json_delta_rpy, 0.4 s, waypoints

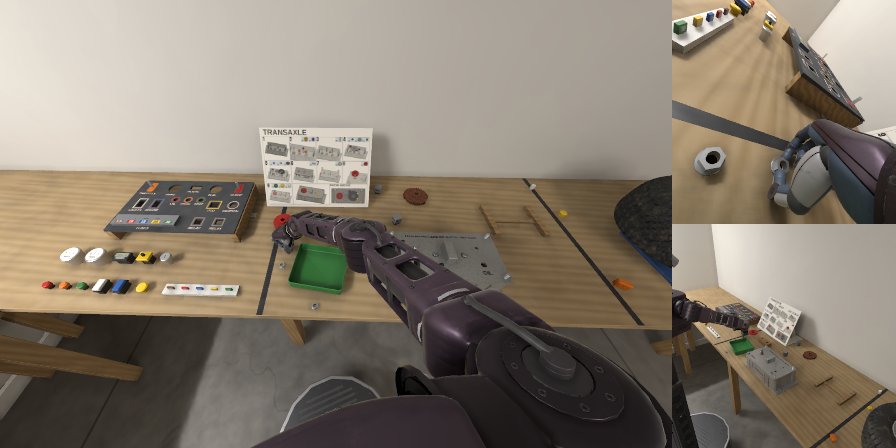R 613 -7 0, 0 0 -100, 74 67 0, 6, tips 15 25 90, 15 51 92, 5 36 58, -8 33 52, -18 33 47. Base. Head -20 50. Camera 124 -28 671, 60 -22 -77, -34 -94 0

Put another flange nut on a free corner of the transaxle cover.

{"arm": {"position": {"x": 0.4, "y": 0.5, "z": 14.1}, "grip": 0.00, "thumb": {"thumb_x": 0.9, "thumb_y": 4.2, "thumb_z": -1.8}, "index": {"index_x": 0.8, "index_y": -5.2, "index_z": -2.1}, "middle": {"middle_x": 0.0, "middle_y": 0.0, "middle_z": -3.0}, "ring": {"ring_x": 0.0, "ring_y": 0.0, "ring_z": -1.7}, "little": {"little_x": 1.0, "little_y": 0.5, "little_z": -1.6}}, "base": {"forward": 0.0, "left": 0.1, "turn_left": 0.0}}
